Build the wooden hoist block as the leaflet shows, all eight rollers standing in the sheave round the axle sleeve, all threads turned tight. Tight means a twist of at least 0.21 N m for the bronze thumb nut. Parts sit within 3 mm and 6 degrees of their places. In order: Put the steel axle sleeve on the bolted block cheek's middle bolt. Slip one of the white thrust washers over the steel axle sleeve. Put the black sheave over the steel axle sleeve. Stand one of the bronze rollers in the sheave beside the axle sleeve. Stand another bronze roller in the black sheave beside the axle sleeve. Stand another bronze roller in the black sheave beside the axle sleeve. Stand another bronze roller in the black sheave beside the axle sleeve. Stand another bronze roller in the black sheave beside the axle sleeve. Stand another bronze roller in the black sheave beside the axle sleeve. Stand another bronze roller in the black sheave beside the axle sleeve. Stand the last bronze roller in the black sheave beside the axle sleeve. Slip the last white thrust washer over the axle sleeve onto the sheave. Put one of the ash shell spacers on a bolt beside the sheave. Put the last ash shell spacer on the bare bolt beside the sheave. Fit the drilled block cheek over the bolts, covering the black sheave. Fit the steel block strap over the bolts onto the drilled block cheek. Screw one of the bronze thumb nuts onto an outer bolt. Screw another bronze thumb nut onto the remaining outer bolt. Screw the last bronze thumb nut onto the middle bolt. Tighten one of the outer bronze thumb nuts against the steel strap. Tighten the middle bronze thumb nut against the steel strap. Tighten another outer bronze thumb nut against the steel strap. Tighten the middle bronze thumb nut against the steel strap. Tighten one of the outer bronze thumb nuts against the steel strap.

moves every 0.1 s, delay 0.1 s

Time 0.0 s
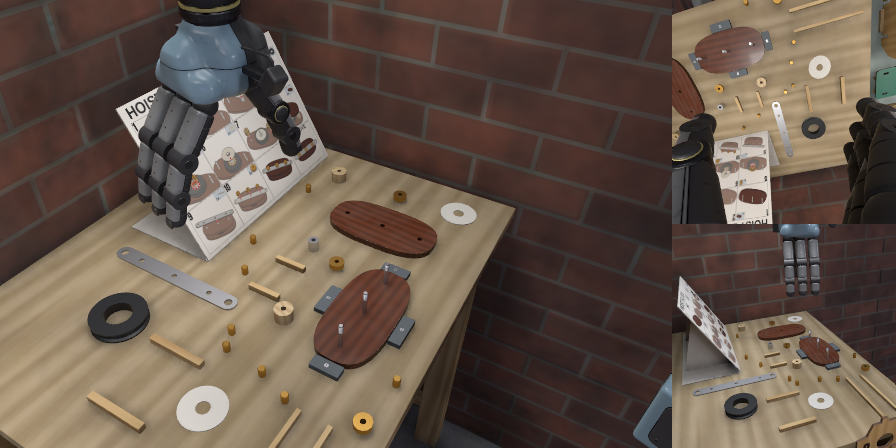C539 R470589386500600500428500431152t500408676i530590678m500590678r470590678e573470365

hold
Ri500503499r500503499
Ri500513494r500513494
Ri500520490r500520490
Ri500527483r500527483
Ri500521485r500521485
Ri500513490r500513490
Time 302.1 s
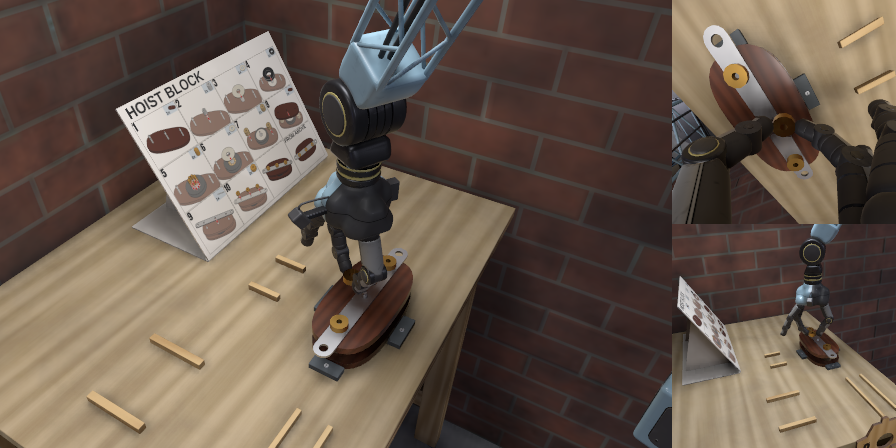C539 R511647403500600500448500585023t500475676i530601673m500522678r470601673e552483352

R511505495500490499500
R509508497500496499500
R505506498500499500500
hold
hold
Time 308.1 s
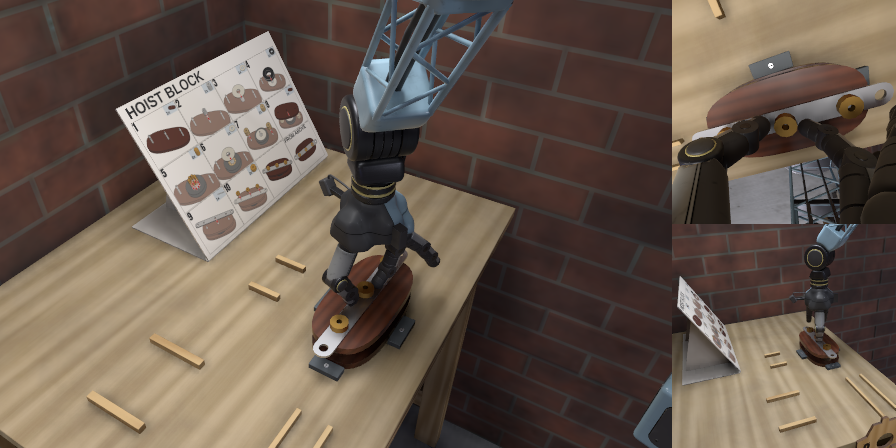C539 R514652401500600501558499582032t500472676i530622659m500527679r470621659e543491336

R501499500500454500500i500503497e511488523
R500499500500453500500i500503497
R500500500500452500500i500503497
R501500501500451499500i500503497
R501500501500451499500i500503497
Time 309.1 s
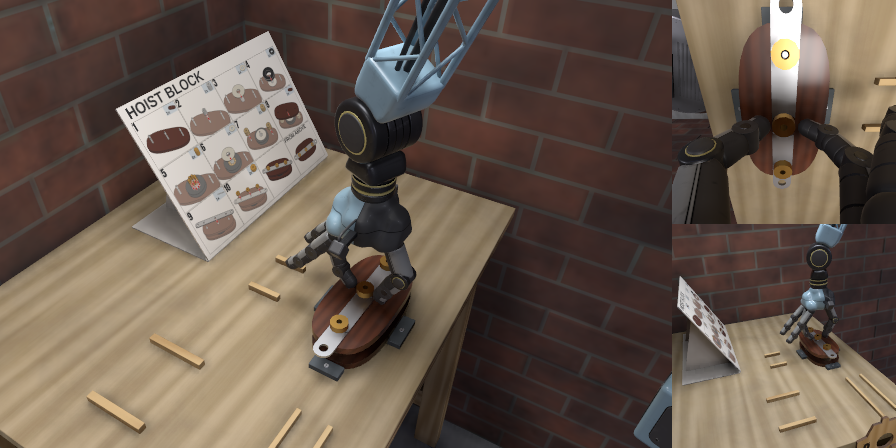C539 R514652402500600500407500536032t500472676i530617664m500527679r470625657e556481364

R500500501500444500500i500505496e511497522
R500500500500443499500i500506495
R499500499500443499500i500506495
R500500500500443500500i500505496
R500500500500443500500i500505496
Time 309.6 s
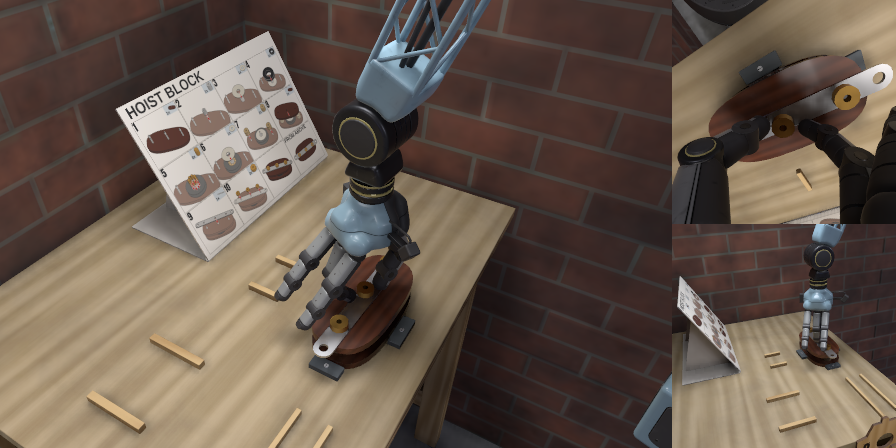C539 R513652402500600500426500433032t500472676i530619662m500527679r470625657e562480376

R500500499500444500500i500505496
R500500499500444499500e512502523
R500500500500443499500e512502522
R500500500499446500500
R500500500499465500500
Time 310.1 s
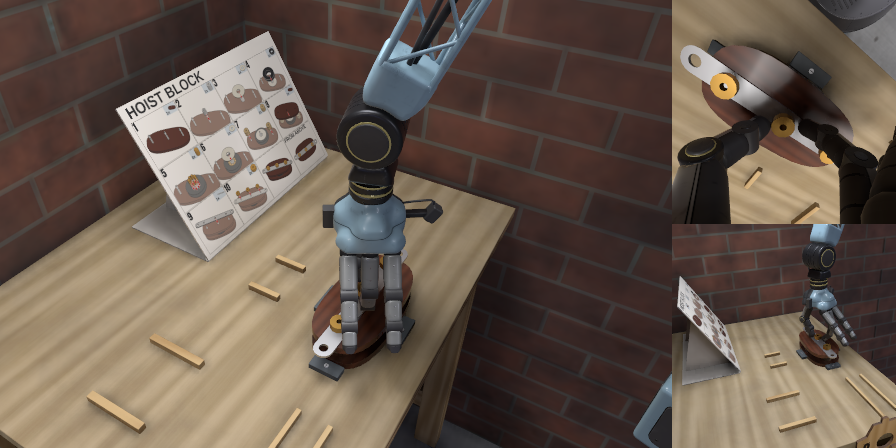C539 R513652401501600500535500406032t500472676i530625657m500527679r470625657e568481389

hold
R500500499500499500500
hold
hold
hold
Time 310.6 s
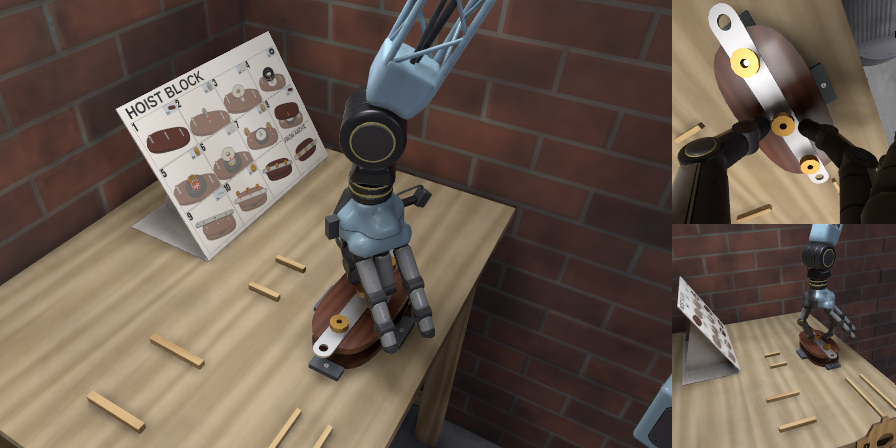C539 R514651402501600500545500411032t500472676i530625657m500527679r470625657e569481391

R500500500500501500500t500503500m500496500
R500500501500502500500t500505500m500494500
R500500501500503500500t500505500m500494500
R500500500500505500500t500505500m500494500
R500500500500512500500t500501499m500496498
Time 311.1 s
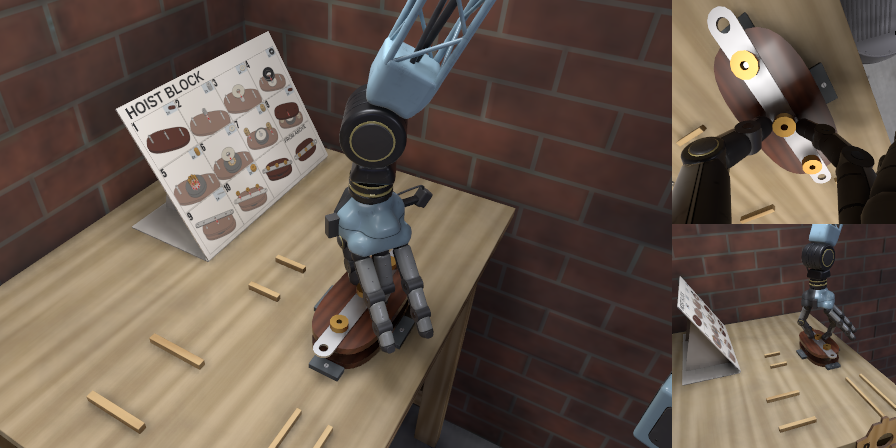C539 R513652402501600500542500409025t500475676i530625657m500523679r470625657e569481391

R500500500500522500500t500504498i500496504m500492497r500495504e494498488
R500500500500537500500i500493506r500493506
R500500501500550501500t500505499i500493506r500492506
R501500501500556501500i500492506r500492506
R501499501500557500500i500493505r500492506
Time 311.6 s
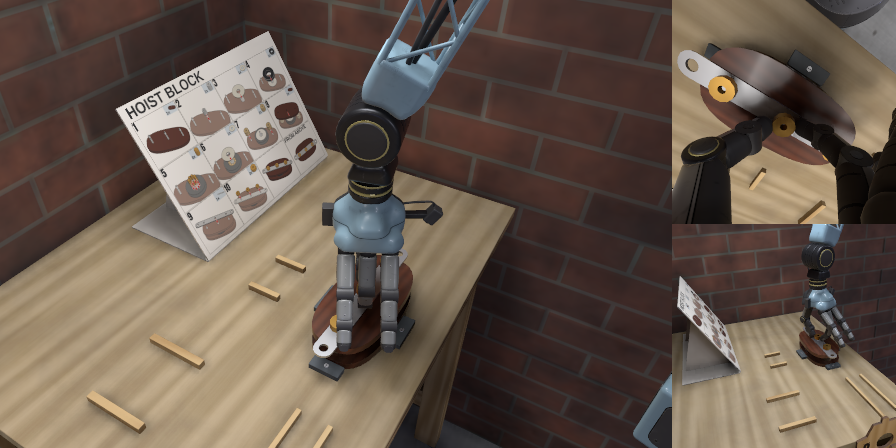C539 R513652402500600500477500403023t500475676i530618663m500522678r470617663e565480382

R501500500500557500500i500493505r500492505e486500473
R501500500500557500500i500493505r500492505
R501499500500556500500i500494504r500493504
R501500500500556500500
R501500499500557500500
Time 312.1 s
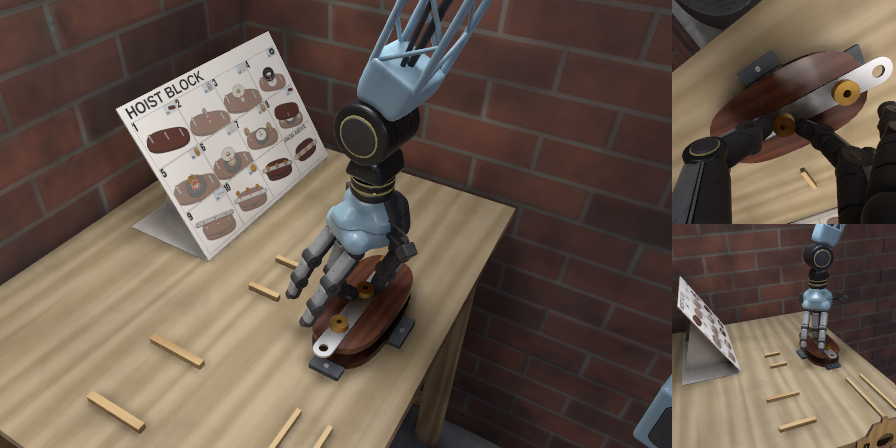C539 R514652402500600500403500476023t500476676i530608670m500522678r470605671e558481369

R501499499500557500500
R500500499500555500500i500498501r500499501e486505473
R500500499500554500500
R500499499500553500500
R500500499500552501500i500498501e488507473
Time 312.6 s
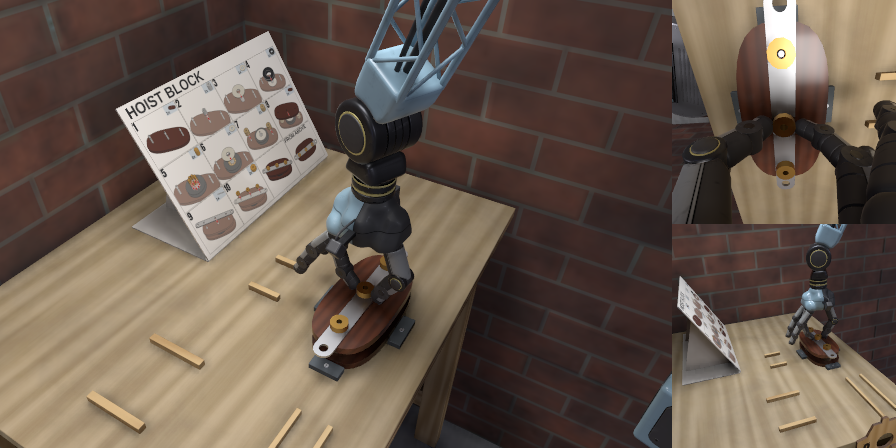C539 R514652402500600500441500580024t500476676i530605671m500522678r470604672e551484355

R500500499500550501500
R500500499500549500500
R499500499500549500500
R499500499500548500500
R500500499500547500500e488512474
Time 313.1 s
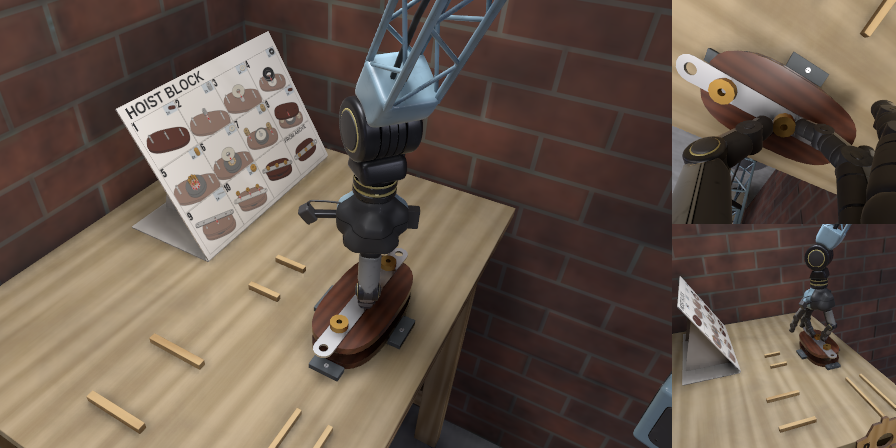C539 R514652402499600500523500597024t500476676i530604672m500523678r470603672e545489342

R499500499500546500500
R499500499500545500500
R500500500500545500500e489514476
R500500500500544500500
R500500500500543500500
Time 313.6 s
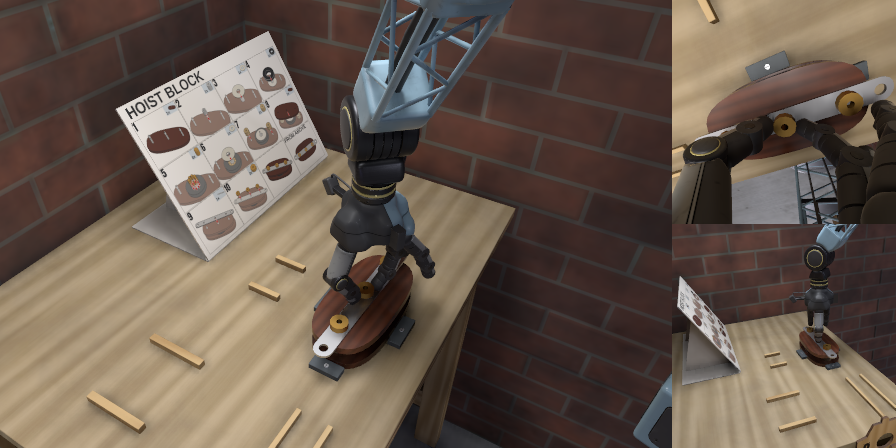C539 R514652401500600500590500544024t500476676i530604672m500523679r470603672e539496329

R500500500500544500500e490516479
R500500500500544500500
R499500500500543500500
R500500501500542501500e492516483
R500500501500542501500
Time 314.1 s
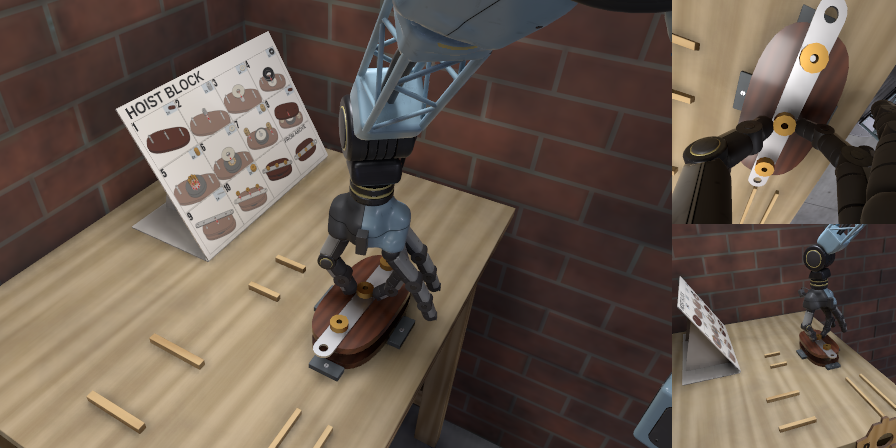C539 R514652401500600500593500463023t500476676i530604672m500523678r470603672e534505318

R500500500500542500500
R500500501500542500500e493516486
R500500501500540500500
R500500500500526500500
R501500500500509500500
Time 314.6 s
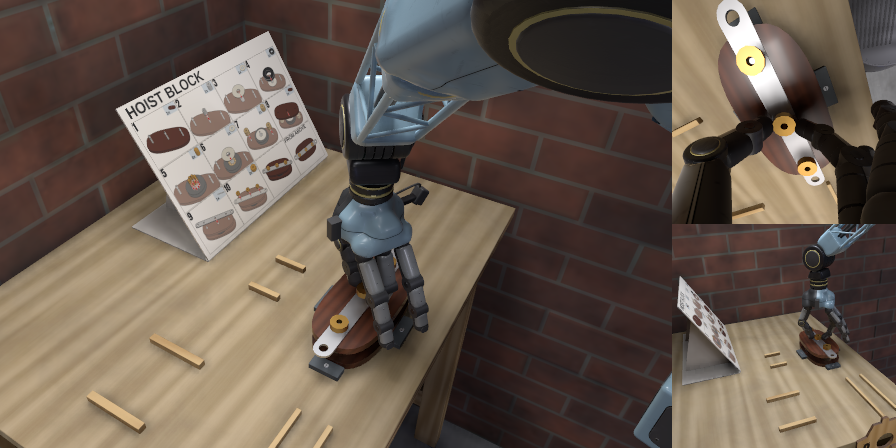C539 R514652401501600500541500409023t500476676i530604672m500522678r470603672e531512312

R501500500
hold
R500500500500499500500m500494498
R500500500500491500500t500501499m500498499
R501500500500481500500t500499500m500501500e502495504
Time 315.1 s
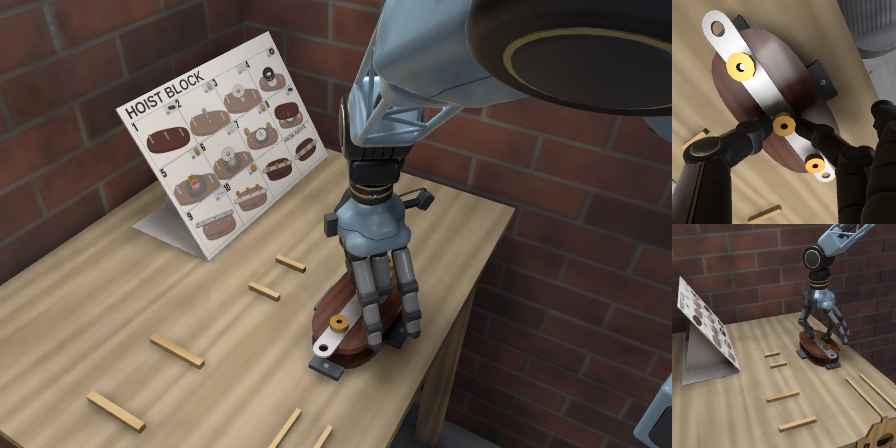C539 R514652402501600500540500408023t500476676i530604672m500522678r470603672e531511312

R501500500500470500500
R500500500500462500500t500499500m500501500
R500499500500458500500t500499500m500501500e507486513
R501499500501458500500t500497500m500503500
R500499499501458499500t500497500m500503500
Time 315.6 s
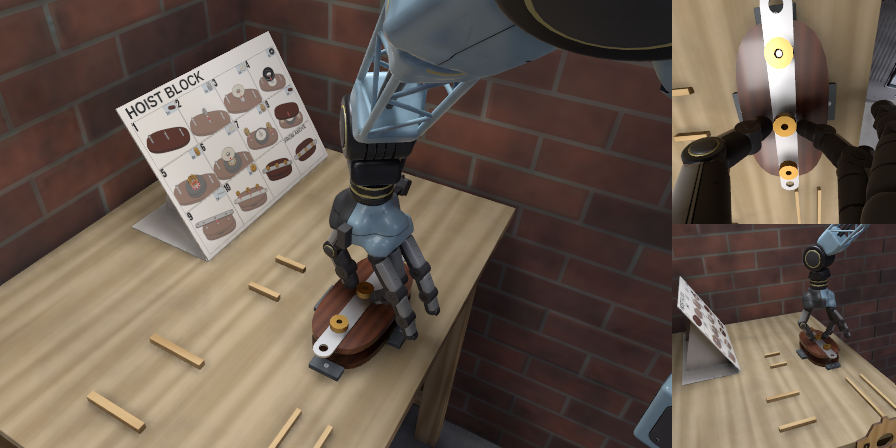C539 R514652401500600500588500452027t500474676i530604672m500524678r470603672e535504319

R501499500500457499500i500506496r500506496
R501500501500456500500i500513491m500501500r500513491e507485518
R501500501500456500500i500515489r500515489
R501500499500456499500i500512491r500512491
R500499500500456500500i500508494r500508494
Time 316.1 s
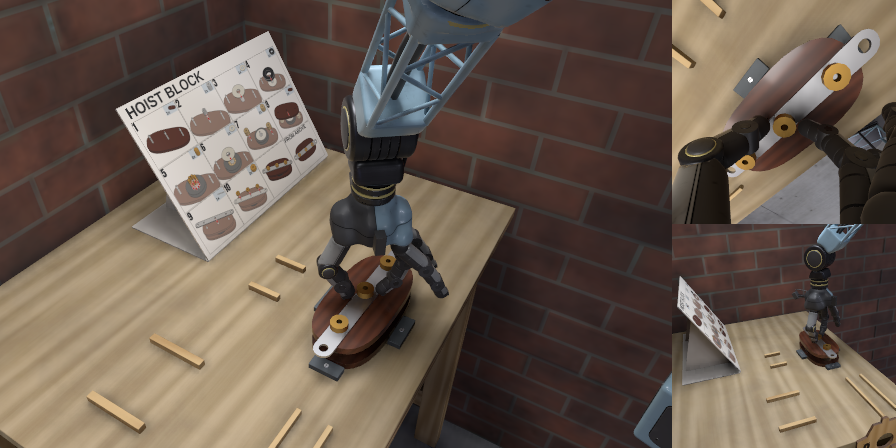C539 R514652401500600501591500541032t500471676i530618662m500527679r470618662e539496329

R500499501500456500500i500505496r500505496
R501499500500456500500i500504497r500504497e510488520
R501500500500455499500
R501500500500454499500
R500500501500453500500
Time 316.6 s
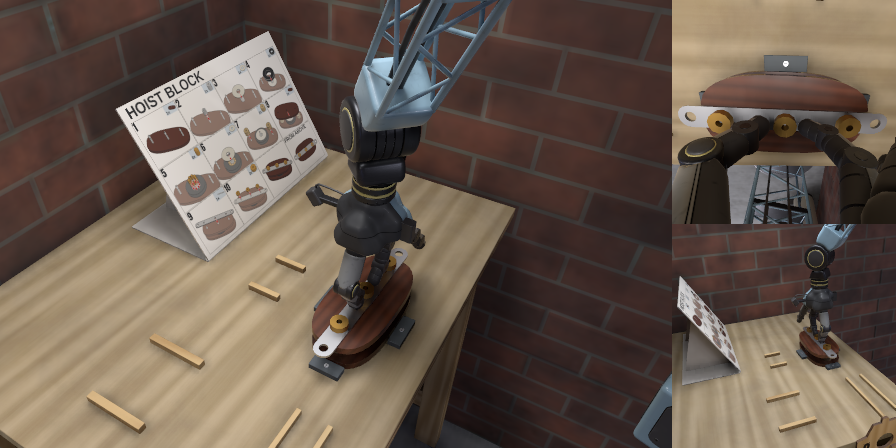C539 R514652401500600500536500593033t500471676i530625657m500527679r470625657e545489341

R500499501500452500500
R500499500500451500500e511491523
R500500500500451500500
R501500500500450499500
R501499501500449499500
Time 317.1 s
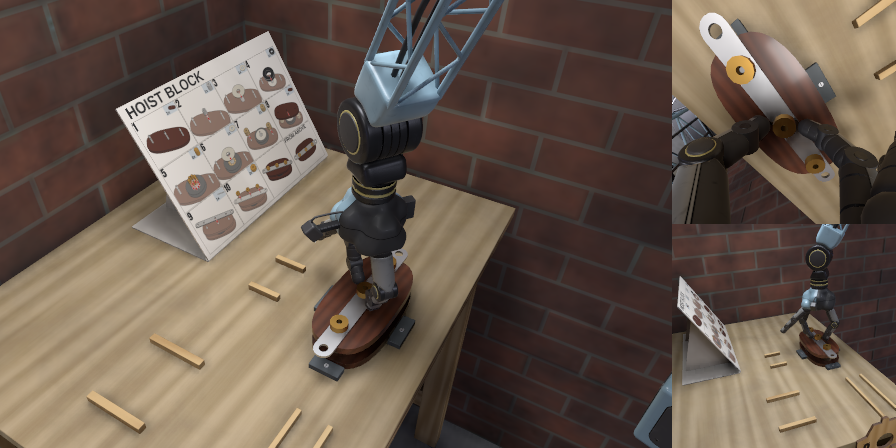C539 R514652402499600500446499584033t500471676i530625657m500527679r470625657e551484354

R500500501499447500500
R499500501500446500500
R500500501500445500500e511496522
R500499500500444499500
R500500500500444499500
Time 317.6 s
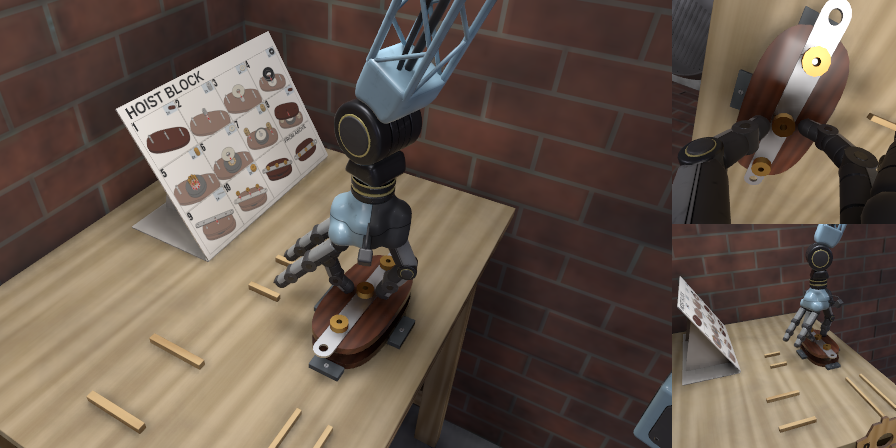C539 R514652402500600500400500495033t500471676i530625657m500527679r470625657e557481367

R500500501500443500500
R500500501500443500500
R499499500500443500500
R499500499499443500500e511501522
R500500500500444499500
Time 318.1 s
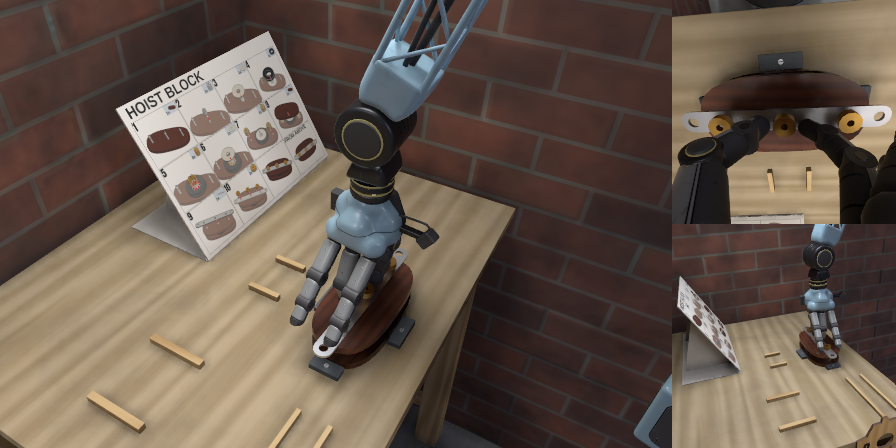C539 R513652402500600500460500408033t500471676i530625657m500527679r470625657e564480381

R500500499500443500500
R500500499500444500500
R501500501500463500500
R500500500500487500500
hold
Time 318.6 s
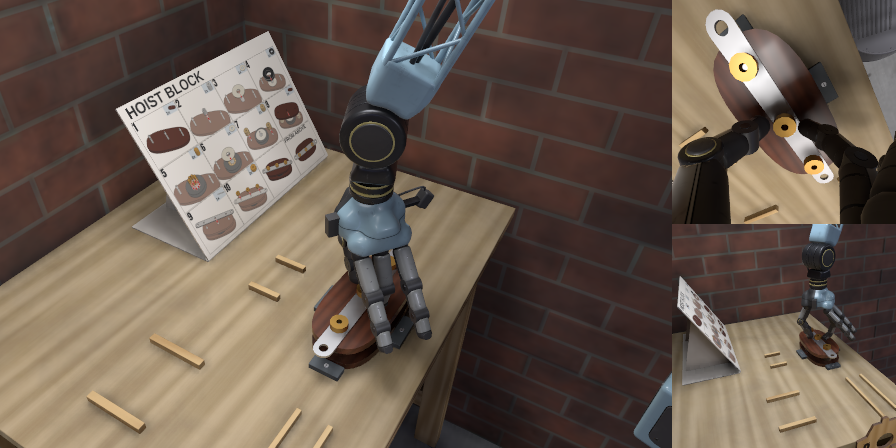C539 R514652402500600501545500411033t500471676i530625657m500527679r470625657e568481390

hold
Rt500502500m500498500
R500500500500502500500t500506500m500494500
R500500500500503500500
R500500500500505500500t500506500m500494500
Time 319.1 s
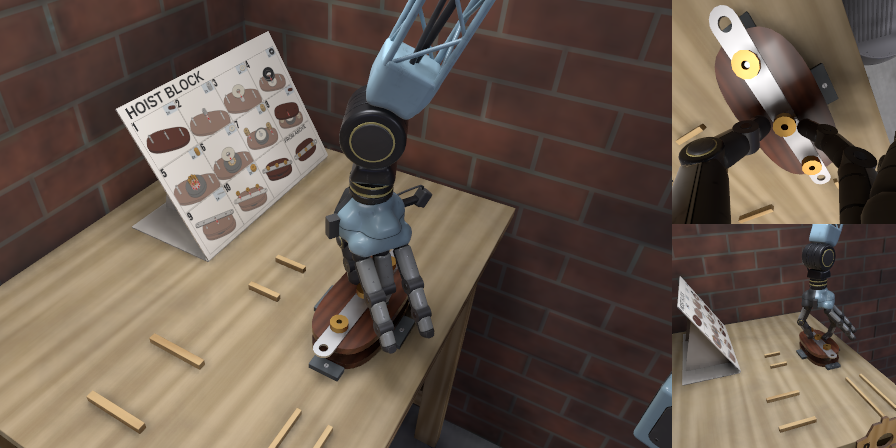C539 R513652402500600501544500410026t500474676i530625657m500524679r470625657e568481389

R501500500500512500500t500502499m500497499
R501500500500522500500t500504498i500497503m500493497r500497503
R500500500500537500500t500505498i500493506m500492497r500493506
R500500501500550500500i500493506m500492497r500493506
R500499501500556501500i500493506r500493506
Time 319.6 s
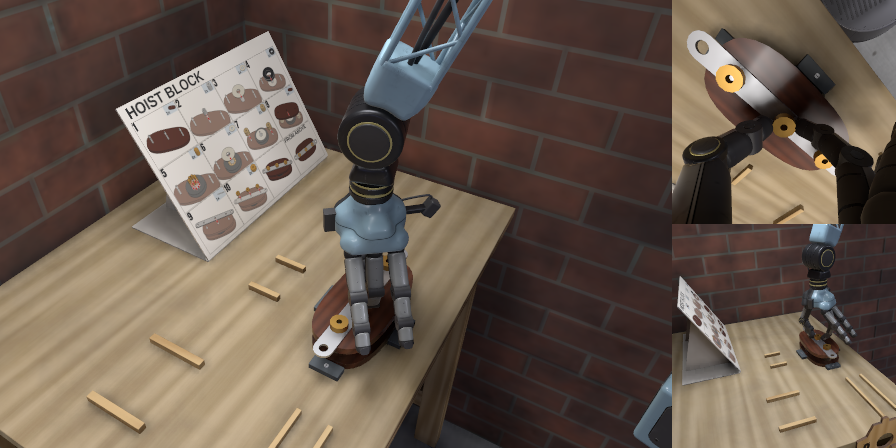C539 R514652402501600500499500400023t500476676i530620661m500522678r470620661e565481383

R500499501500557501500i500493505m500492498r500493505e488499475
R500499501500557500500
R500499500500557500500
R501499500500557500500i500495503r500495503
R501499500500556500500i500494504r500494504
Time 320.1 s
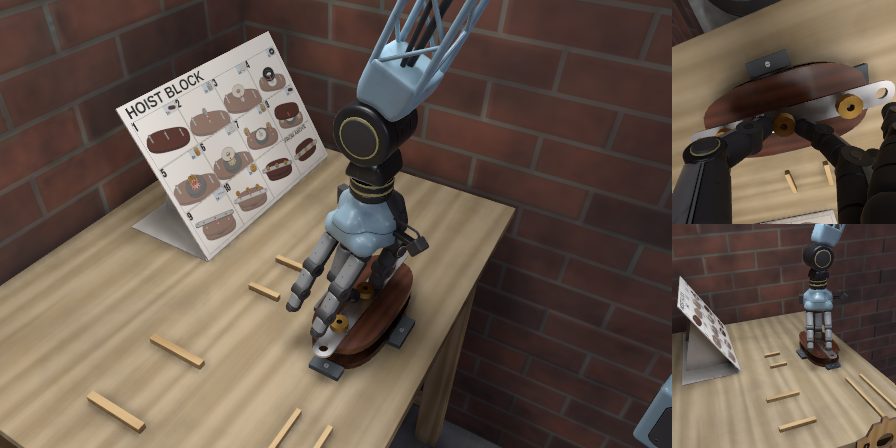C539 R514652402500600500410500456023t500476676i530612667m500522679r470612667e559481371

R500500500500556500500e487503474
R501499500500556500500i500495503r500496502
R501499500500556500500
R500500499500555500500r500498501
R500499499500553501500e487506472
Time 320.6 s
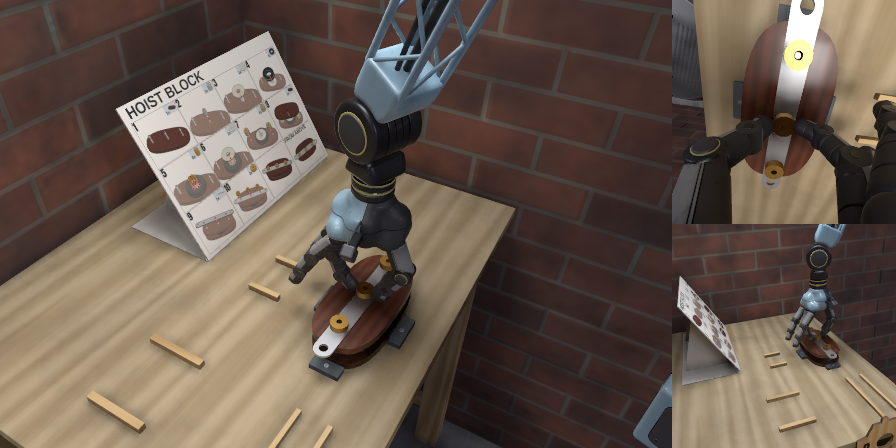C539 R514652402500600499419501559023t500476676i530604672m500522679r470605671e552483357

R500499499500552501500
R500500499500550500500
R500500500500549500500
R500499499500549500500
R500500499500548500500
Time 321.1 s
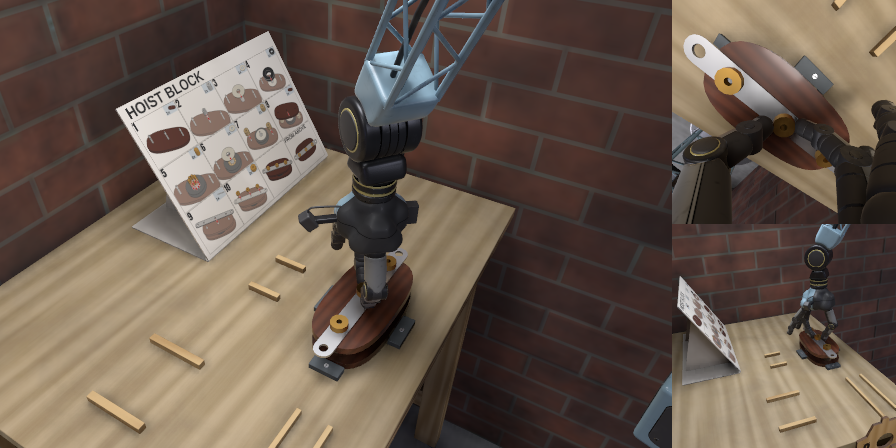C539 R514652402499600500504500600023t500476676i530604672m500522679r470604672e546488344

R500500499500547500500e488513473
R500500499500546500500
R499500500500546500500
R500500500500545500500
R500500500500544500500e490515476
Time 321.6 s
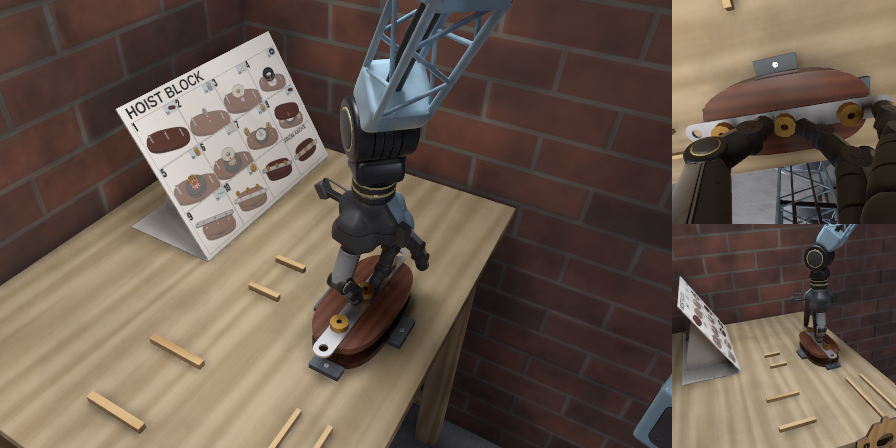C539 R514652401500600500581500559023t500476676i530604672m500523679r470604672e540495331

R500500499500544500500
R499500500500543500500
R499500500500543501500e491515481
R500500500500543501500
R500499500500543500500
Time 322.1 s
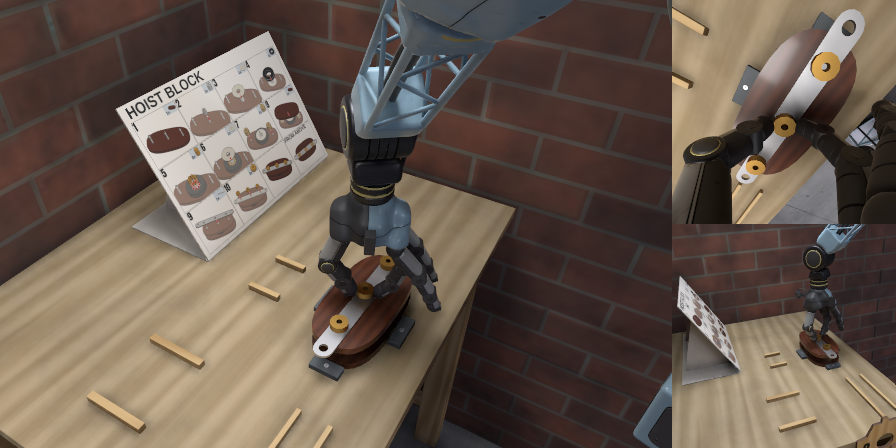C539 R514652401500600500598500479023t500476676i530604672m500523679r470604672e535503320

R500500501500542500500e492517483
R499500500500542500500
R499500500500542500500
R500500500500540501500e495514488
R500499500500526501500
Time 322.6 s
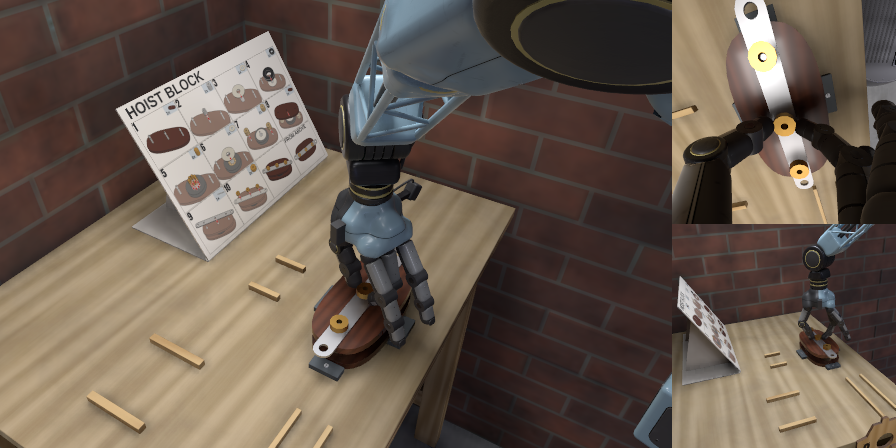C539 R514652402501600500552500414023t500476676i530604672m500523679r470604672e531512312

R500500500500509500500
hold
hold
R500499500500490500500t500504499i500499500m500493498r500499500
R500499500500479500500t500501499m500497499
